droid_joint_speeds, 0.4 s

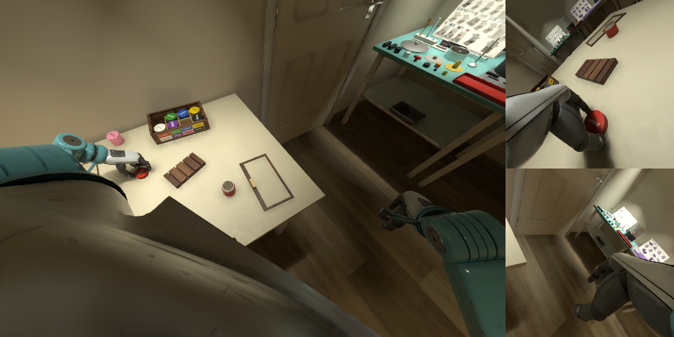R joints 23 33 -33 126 11 -93 48, 446 -199 142, 1 0 -100, 99 -10 1, 33, tips 16 14 124, 15 79 125, 6 44 74. L joints -31 46 40 68 99 -67 -88, 206 610 15, 0 0 -100, -88 47 0, 27, tips 15 -17 124, 15 -75 125, 7 -43 72. Torso joints 328. Base. Head 31 57. Camera 121 36 620, 46 28 -84, 52 -85 0

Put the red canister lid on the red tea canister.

[0.00, 0.00, 0.00, 0.00, 0.00, 0.00, 0.00, 0.66, 0.000, 0.000, 0.000, 0.000, 0.000, 0.000, 0.000, 0.000, 0.000, -0.41, 0.02, 0.39, 0.67, 0.01, -0.16, 0.40, 0.88, 0.001, -0.006, -0.001, 0.001, 0.004, -0.001, 0.000, 0.000, -0.011, 0.000, 0.000, 0.000, 0.000, 0.00, 0.00]
